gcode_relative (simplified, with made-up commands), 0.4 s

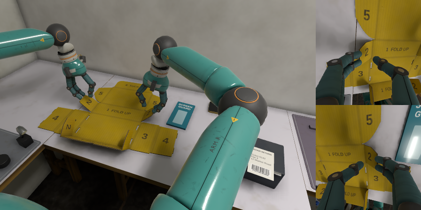R 621 -121 68, 2 21 -98, -7 -97 -21, 26, tips 0 -20 145, 12 23 147, -12 23 148. L 639 140 67, -1 -21 -98, -6 -98 21, 25, tips 0 19 145, 12 -23 148, -12 -23 148. Base. Camera 45 -250 537, 77 13 -62, 18 -98 2

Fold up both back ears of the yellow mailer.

T1 G91 G1 X2.4 Y34.7 Z8.6 A10.5 B-1.2 C-0.4 S13.6
T1 M100 (index) 0.0 -3.2 -0.8
T1 M100 (middle) 0.0 -3.9 -1.1
T2 G91 G1 X-2.6 Y-35.9 Z8.6 A-10.6 B0.4 C0.1 S14.1
T2 M100 (index) 0.0 3.6 -0.9
T2 M100 (middle) 0.0 1.8 -1.0
